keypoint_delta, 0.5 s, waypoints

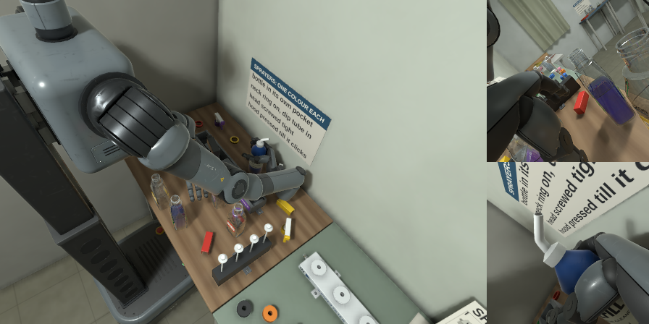R 99 786 730, -91 -1 41, 41 1 91, 70, tips 17 4 123, 28 90 125, 6 90 125, -16 90 121. L -107 797 535, 12 94 -32, -33 34 88, 96, tips 17 13 122, 29 -106 123, 6 -107 125, -18 -107 121. Base. Camera 907, 7 77 64, 100 -9 0

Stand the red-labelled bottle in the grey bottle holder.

R524465491497501491502499506t500496500i500504500m500504500r500505500 L500500500t500500500i500500500m500500500r500500500 B500500500
